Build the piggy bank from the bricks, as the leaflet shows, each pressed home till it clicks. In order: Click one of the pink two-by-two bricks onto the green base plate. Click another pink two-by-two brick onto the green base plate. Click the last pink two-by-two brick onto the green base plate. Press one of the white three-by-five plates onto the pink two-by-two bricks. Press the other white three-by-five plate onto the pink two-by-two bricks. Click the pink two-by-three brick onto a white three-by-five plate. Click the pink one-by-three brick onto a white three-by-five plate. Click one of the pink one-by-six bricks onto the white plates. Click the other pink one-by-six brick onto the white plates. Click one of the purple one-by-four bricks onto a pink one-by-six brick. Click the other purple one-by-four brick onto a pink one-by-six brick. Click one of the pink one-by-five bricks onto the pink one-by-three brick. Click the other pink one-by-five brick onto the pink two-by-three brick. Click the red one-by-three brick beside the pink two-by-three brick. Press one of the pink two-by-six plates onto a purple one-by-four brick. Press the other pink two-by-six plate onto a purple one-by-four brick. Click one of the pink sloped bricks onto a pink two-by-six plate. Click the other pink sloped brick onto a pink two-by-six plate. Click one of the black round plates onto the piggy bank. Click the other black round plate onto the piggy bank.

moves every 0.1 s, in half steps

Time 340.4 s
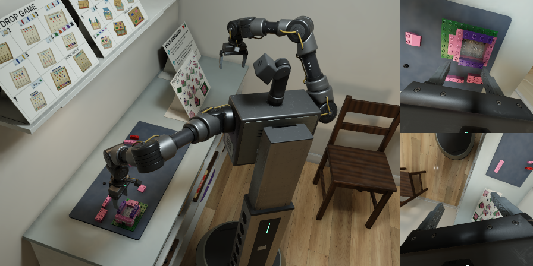C541 R553747667500600500403500477110e615672628 L430844524499600500464500407072e466737491

L495508580500524500500
L493512596500528498507
L492512608500532500500e438524564
L494512614500534500500e438528570
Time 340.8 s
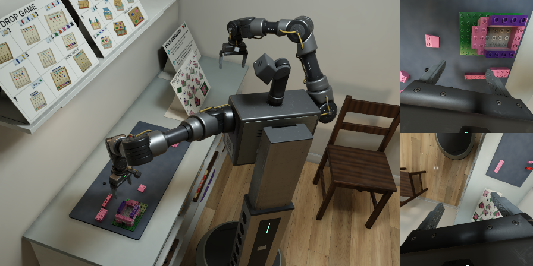C541 R553747667500600500403500477110e615672628 L428846543500600500446500416093e455740501

L494510616500534500500e439526576
L496512616500534500500e441528586
L494512618500534500500
L494512614500534500500
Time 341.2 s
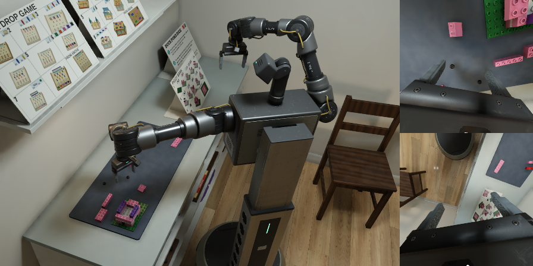C541 R553747667500600500403500477110e615671628 L427849567500600500427500431093e443746518

L492510616500534500500
L494512616500536500500
L494512614500534500500
L494512616500534500500
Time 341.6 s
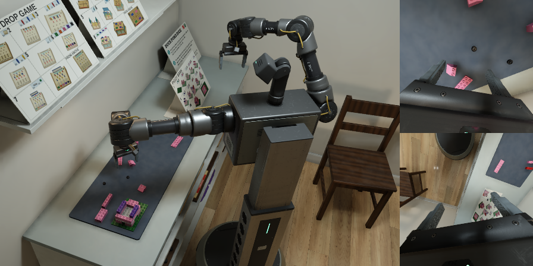C541 R553747667500600500403500477110e615671628 L426851591501600500412500452093e435752539

L494512618502534502500
L494512616500534502500
L494510614500534500500e494522612
L494510614500534500500
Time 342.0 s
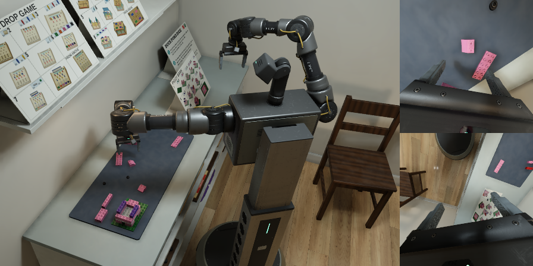C541 R553747667500600500403500477110e615671628 L424854615501600500403501475093e432758562

L494508610502532502500
L497510598500530502500
L495510578500524502500
L498510562500518500500
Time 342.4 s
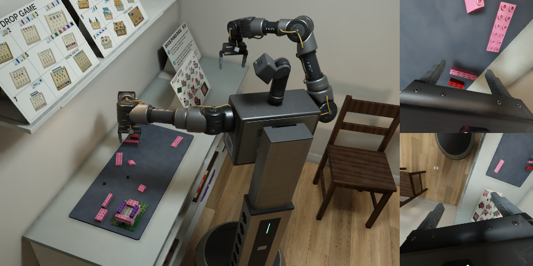C541 R553747667500600500403500477110e615672628 L423856636500600500400500496093e434761582

L499512540500512500500
L499516524502508502500
L498514510
L500510502
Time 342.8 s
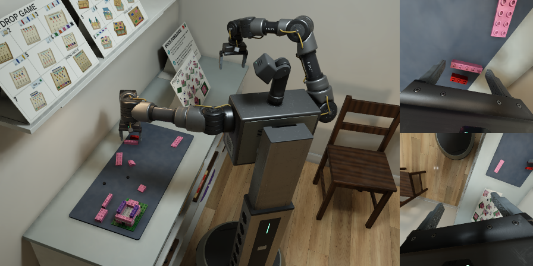C541 R553747667500600500403500477110e615672628 L423859642500600500400500503093e436763589

L500504500500500500500
hold
hold
hold
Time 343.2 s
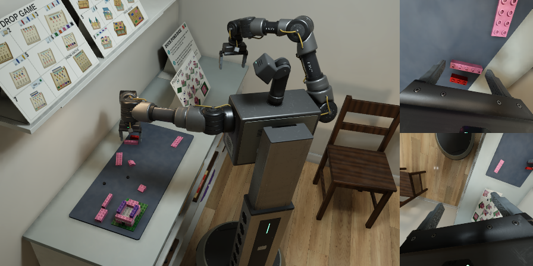C541 R553747667500600500403500477110e615672628 L423860642500600500400500503093e437763589

L500512500
L498524500
L498526500
L500520500
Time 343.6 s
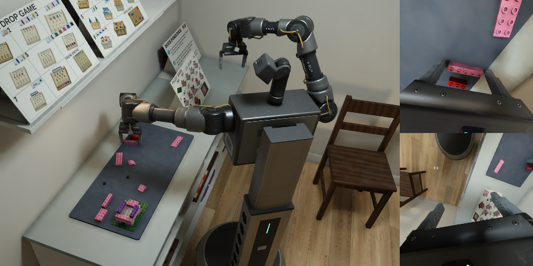C541 R553747667500600500403500477110e615672628 L422864642500600500400500503093e437765590

hold
hold
hold
L500500500500500500460
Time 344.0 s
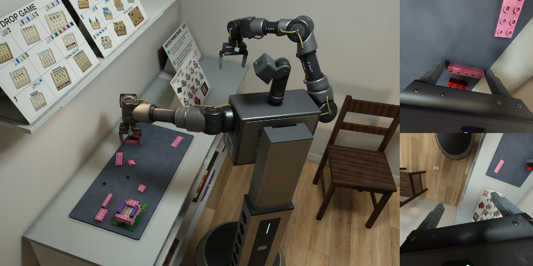C541 R553747667500600500403500477110e615672628 L422865642500600500400500503093e437766590

L500500500500500500460
L500500500500500500460
L500500500500500500460
L500500500500500500460
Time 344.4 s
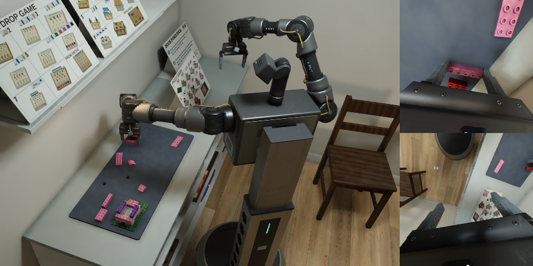C541 R553747667500600500403500477110e615672628 L422865642500600500400500503079e437766591

L500500500500500500490
L500492500500500500490
L502482500500500500490
L502468494
L502456486500502500500
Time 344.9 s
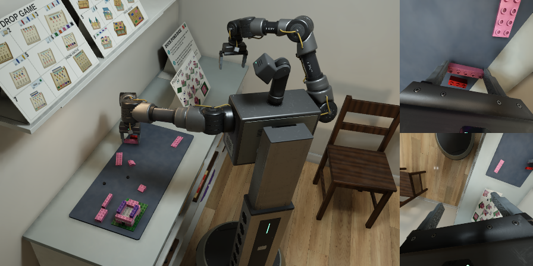C541 R553747667500600500403500477110e615672628 L422861642500600500400500503079e437764589

L501458472
L504474456500502500500
L506486440500504500500e486478437
L507490422500506498500
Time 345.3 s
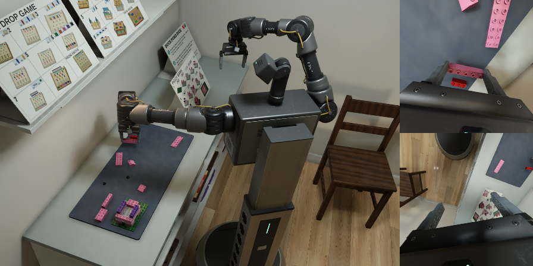C541 R553747667500600500403500477110e615671628 L423855633499600500400499505079e434760579

L507490408500506498500
L510490394500506500500
L510488390500506500500
L510488388498506498500
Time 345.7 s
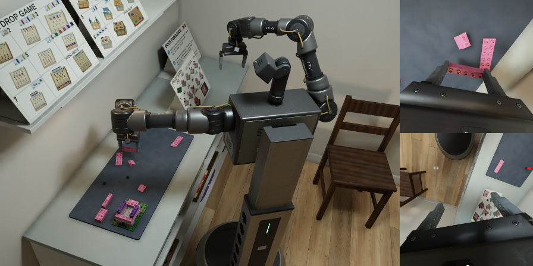C541 R553747667500600500403500477110e615671628 L425853612499600501400499509079e432756558

L510488390498506498500
L510488390500508500500
L510488390500508500500e524476399
L510488390500506498500e528480401
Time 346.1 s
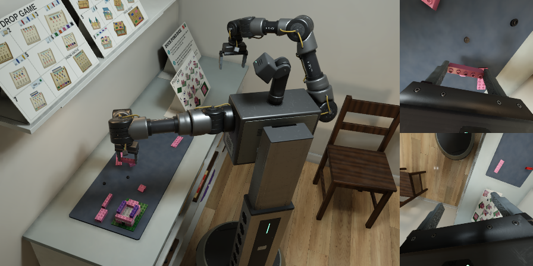C541 R553747667500600500403500477110e615671628 L427851589500600500401500515079e435751537

L510486390500506498500e533480403
L510486390500506500500
L510488390500506500500
L510490388498506500500
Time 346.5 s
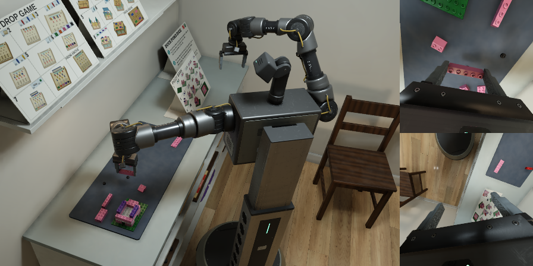C541 R553747667500600500403500477110e615671628 L429848566500600500402500519079e443746517

L510488390498506500500
L510488392500506500500e559474420
L510488390500508500500e563478424
L510488388500508500500e567476428
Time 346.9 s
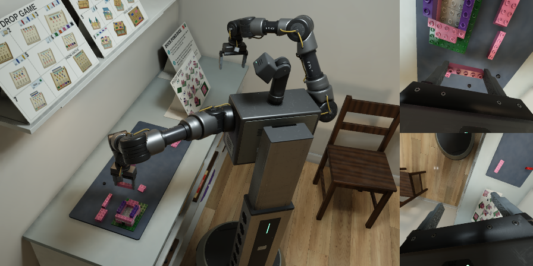C541 R553747667500600500403500477110e615671628 L431846544500600500403500524079e455740501

L510486388500506500500e566472436
L510486390500506500500e562472448
L510488398500506500500e558474456
L507490408500506500500e549484464
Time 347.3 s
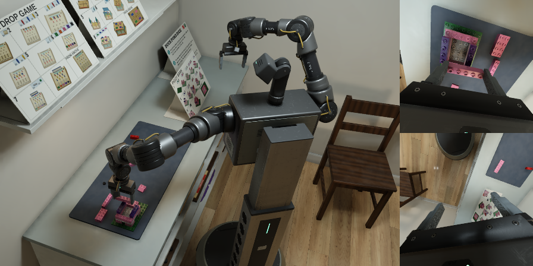C541 R553747667500600500403500477110e615671628 L433843521500600500404500529079e468735489

L505494422
L504504438498502500500
L504516456498502500500
L503530474
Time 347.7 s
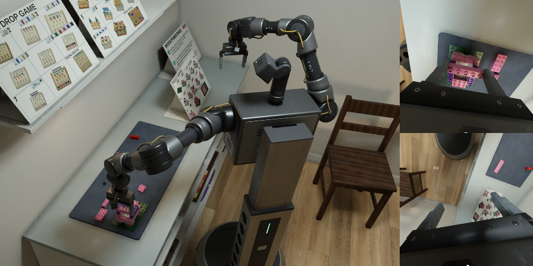C541 R553747667500600500403500477110e615671628 L434844507500600500405500531079e474734485

L502534488
L500530496
L500518500
hold
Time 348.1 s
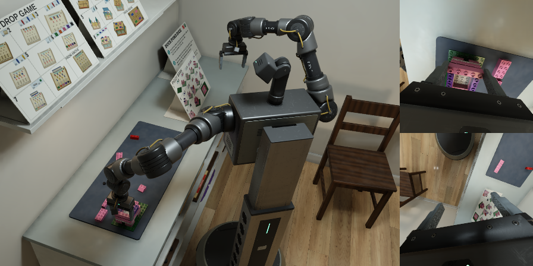C541 R553747667500600500403500477110e615671628 L434850506500600500405500531079e473738485

hold
hold
hold
L500500502
L502502502
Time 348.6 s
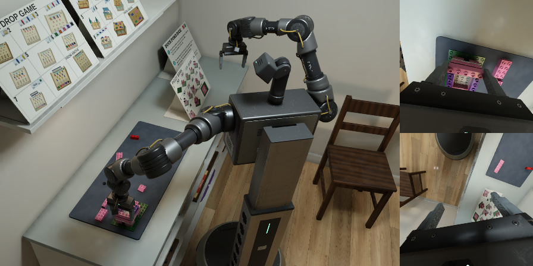C541 R553747667500600500403500477110e615671628 L434850506500600500405500531079e473738485

L502502502
L502502502
L500502502
L500504500
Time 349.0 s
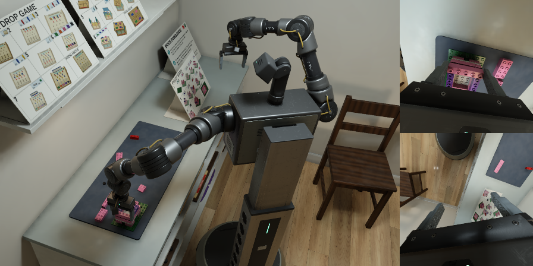C541 R553747667500600500403500477110e615671628 L434851506500600500405500531079e473738485

L500508500
L500512500
L500516500
L500520500
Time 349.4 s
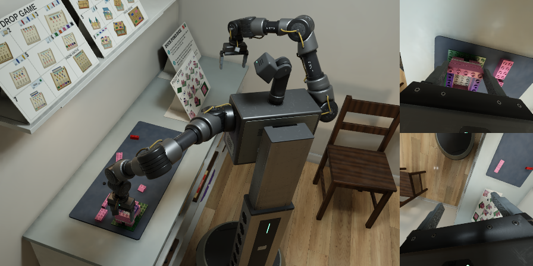C541 R554747667500600500403500477110e615671628 L434852506500600500405500531079e473739485

hold
hold
L500508500
L500502500500500500510
L500500500500500500509
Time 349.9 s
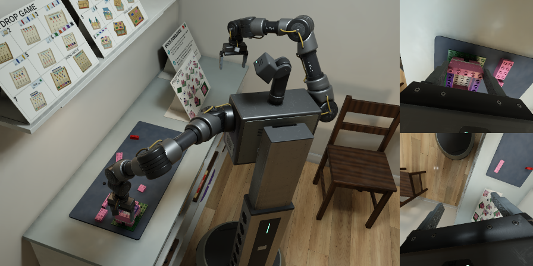C541 R553747667500600500403500477110e615671628 L434852506500600500405500531079e473739485

hold
hold
L502496500
L502488500
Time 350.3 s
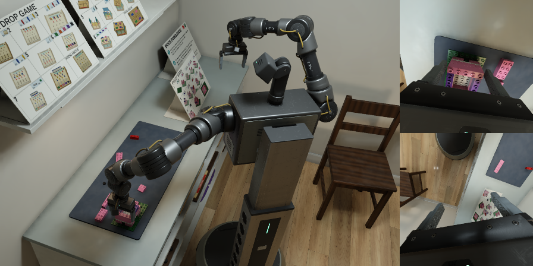C541 R553747667500600500403500477110e615671628 L434852506500600500405500531088e473739485

L500476500
L496466506
L490460514500500500490
L481472525
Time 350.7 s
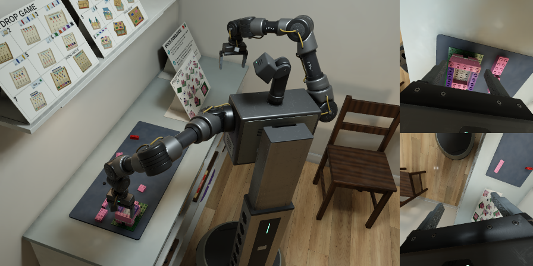C541 R553747667500600500403500477110e615671628 L433845507500600500405500531088e473734485

L471490539502500500468e473506519
L458504553e459520529
L448510562500498500466e447520540
L441510572e438522550
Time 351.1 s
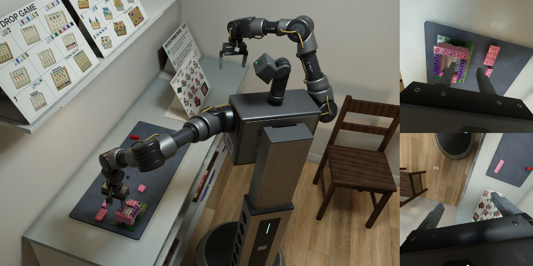C541 R553747667500600500403500477110e615671628 L425845518500600501405500531042e465737491

L441510576500498500488
L445510572500498500500
L454510560
L462520547500498500500
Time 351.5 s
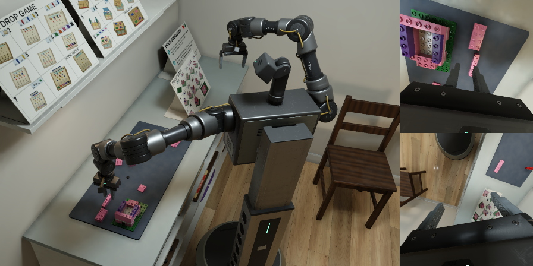C541 R553747667500600500403500477110e615671628 L413847532500600500404500529030e453741503

L471532535
L483544521
L492550510
L498540504
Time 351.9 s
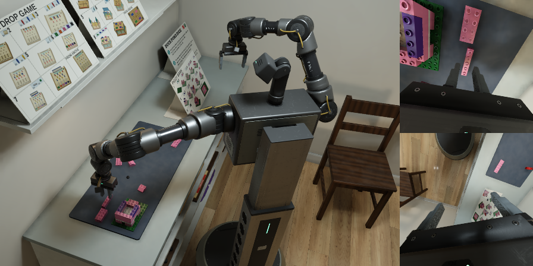C541 R553747667500600500403500477110e615671628 L409856537501600500404500529030e448746510

L500526500
L502512500
hold
hold
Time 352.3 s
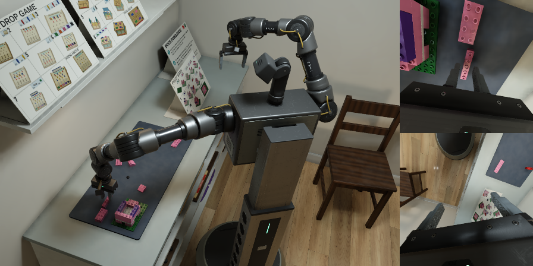C541 R553747667500600500403500477110e615671628 L409860537500600500404500529030e447748512

L500500500
hold
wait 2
L500512500
L500524500e494516504
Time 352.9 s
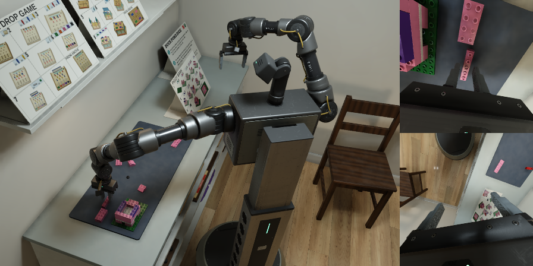C541 R553747667500600500403500477110e615671628 L409861537500600500404500529030e446748512

L500526500500502500500
L500518500
L500510498
hold
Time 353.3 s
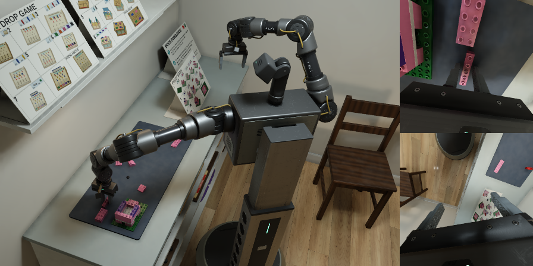C541 R553747667500600500403500477110e615671628 L409865537500600500404500530030e445750513

hold
L500498500500500500470
hold
hold
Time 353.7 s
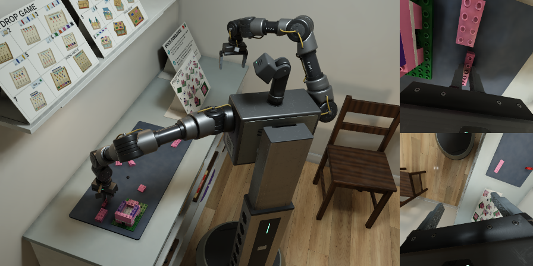C541 R553747667500600500403500477110e615671628 L409865537500600500404500530015e445750513

hold
L502496500
L502484502
L502468500
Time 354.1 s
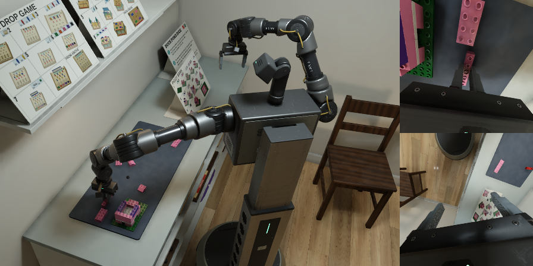C541 R553747667500600500403500477110e615671628 L409863537500600500404500530015e446750513

L502452498500504500500
L506442498500508500500
L510454496500512500500
L514476496500518500500
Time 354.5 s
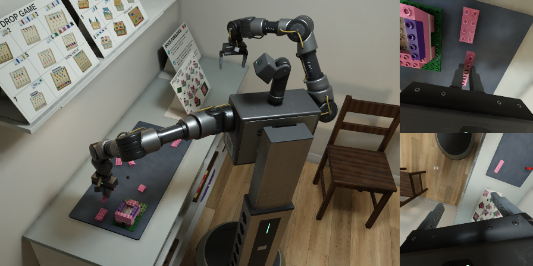C541 R553747667500600500403500477110e615671628 L410853537500600500407500536015e449744509

L518490497500526500500
L520492493500532500500
L524490491500536500500e515486483
L528490491500538500500e515488483
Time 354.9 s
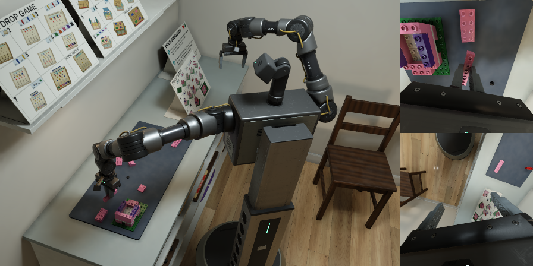C541 R553747667500600500403500477110e615671628 L415851535500600500418500557015e451741506

L530488491500540500500e517486481
L528488491500540500500e515482485
L528490491500540500500
L528490491500538498500
